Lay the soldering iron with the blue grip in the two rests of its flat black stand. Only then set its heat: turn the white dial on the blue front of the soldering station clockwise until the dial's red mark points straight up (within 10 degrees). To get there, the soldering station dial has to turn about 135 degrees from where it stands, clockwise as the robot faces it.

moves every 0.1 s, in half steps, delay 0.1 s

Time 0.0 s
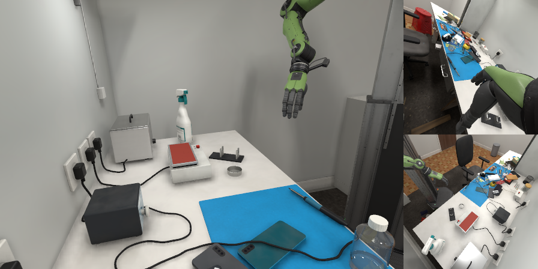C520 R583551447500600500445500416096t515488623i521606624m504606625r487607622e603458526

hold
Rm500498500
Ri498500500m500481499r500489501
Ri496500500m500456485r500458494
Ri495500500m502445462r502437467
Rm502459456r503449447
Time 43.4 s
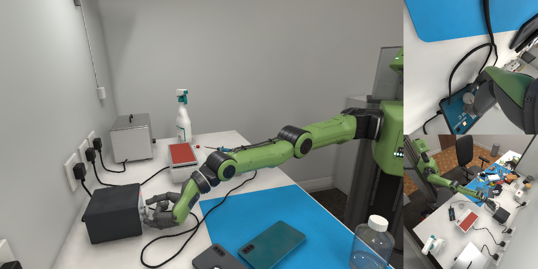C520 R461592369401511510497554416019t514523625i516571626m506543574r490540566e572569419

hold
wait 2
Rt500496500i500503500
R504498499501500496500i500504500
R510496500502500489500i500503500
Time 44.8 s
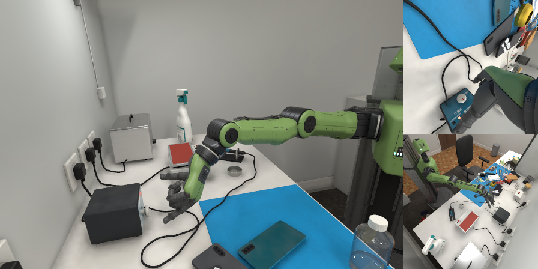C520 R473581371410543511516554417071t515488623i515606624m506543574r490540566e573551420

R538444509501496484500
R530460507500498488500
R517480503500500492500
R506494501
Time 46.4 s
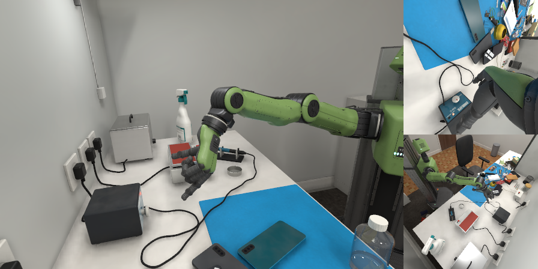C520 R482569373417555510525552418072t515488623i515606624m506543574r490540566e575542422

done
